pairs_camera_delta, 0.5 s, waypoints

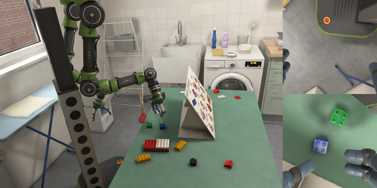R 106 122 1235, 14 90 41, -34 -34 87, 42, tips 0 -30 130, 12 29 131, -12 29 131. L -328 184 1752, 14 88 45, -88 32 -35, 126, tips 0 75 145, 12 -74 147, -12 -74 147. Base. Camera 1627, -11 -89 -44

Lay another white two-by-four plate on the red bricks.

R: position x=+2 y=-51 z=+141 rotation rx=-4.0 ry=-22.0 rz=-11.3 grip=+1 thumb thumb_x=+0 thumb_y=-1 thumb_z=+0 index index_x=+0 index_y=+0 index_z=+0 middle middle_x=+0 middle_y=+0 middle_z=+0 | L: position x=+1 y=+0 z=+0 rotation rx=+0.0 ry=+0.0 rz=+0.1 index index_x=+0 index_y=+0 index_z=+0 middle middle_x=+0 middle_y=+0 middle_z=+0 | base forward=+1 left=+1 turn_left=+0.0
